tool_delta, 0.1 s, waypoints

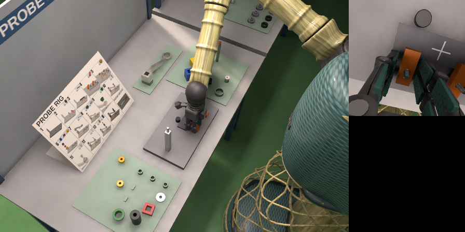R 96 1238 787, 1 100 -1, 49 0 87, 37. Base. Camera 1281, 1 83 56, 100 -1 0

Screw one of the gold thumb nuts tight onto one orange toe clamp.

R501498451500501499501 B500500500
